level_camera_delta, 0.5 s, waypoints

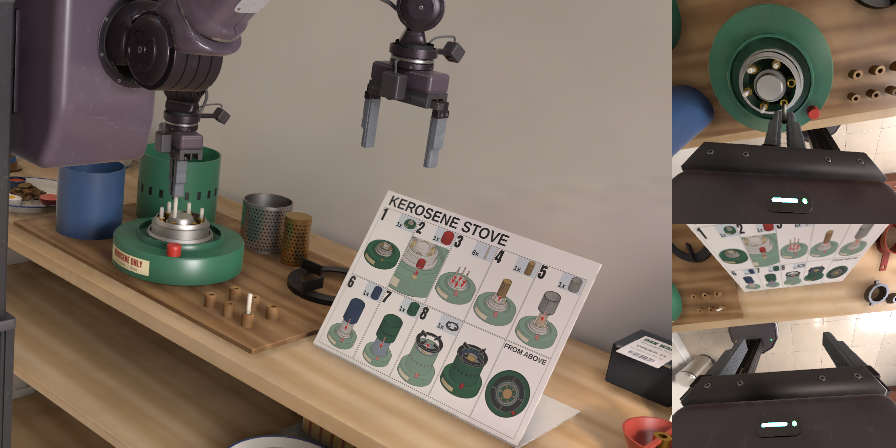R 131 304 1404, 0 100 0, 73 0 -69, 110. L -245 526 1820, 0 100 0, 53 0 -85, 7. Base. Camera 703, 4 29 96, 99 -12 0

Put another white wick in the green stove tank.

R500500500 L500538499500500500500 B500500500
